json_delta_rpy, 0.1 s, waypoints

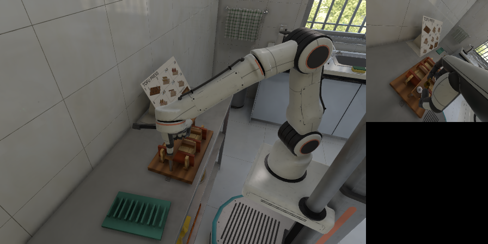R 497 224 171, 1 -1 -100, 43 -90 2, 19, tips 24 39 154, 24 95 156, 9 63 89, -15 60 80, -31 59 72. Base. Camera 137 736 799, 40 -67 -63, -86 -51 0

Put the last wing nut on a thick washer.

{"arm": {"position": {"x": -2.7, "y": 11.2, "z": -19.4}, "rotation": {"roll": 0.6, "pitch": 1.0, "yaw": -0.3}, "grip": 0.02, "thumb": {"thumb_x": 0.6, "thumb_y": 5.7, "thumb_z": -1.5}, "index": {"index_x": 0.7, "index_y": -5.8, "index_z": -2.3}, "middle": {"middle_x": 0.0, "middle_y": -0.5, "middle_z": 0.7}, "ring": {"ring_x": -0.2, "ring_y": 0.7, "ring_z": -0.6}, "little": {"little_x": 0.6, "little_y": 0.0, "little_z": -0.2}}, "base": {"forward": 0.4, "left": 0.4, "turn_left": 0.0}}
